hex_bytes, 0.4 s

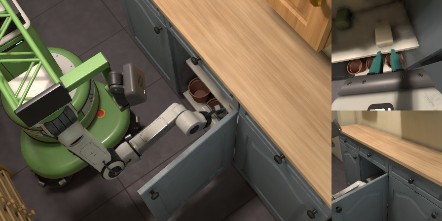R 66 1768 750, 64 64 43, 55 0 -83, 24. Camera 1793, -9 91 40, 99 10 0

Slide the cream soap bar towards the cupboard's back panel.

8EF80590F81F7E27E6BE7
